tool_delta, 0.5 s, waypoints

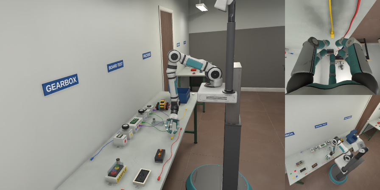R 182 779 1542, -23 77 -60, 32 -52 -79, 36, tips 0 -26 147, 25 -8 146, 15 21 146, -16 21 147, -24 -8 147. Base. Camera 843, -2 28 96, 100 8 0

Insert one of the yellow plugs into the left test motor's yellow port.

R509487536500500500499t500500500i500500500m500500500r500500500l500500500 B500500500
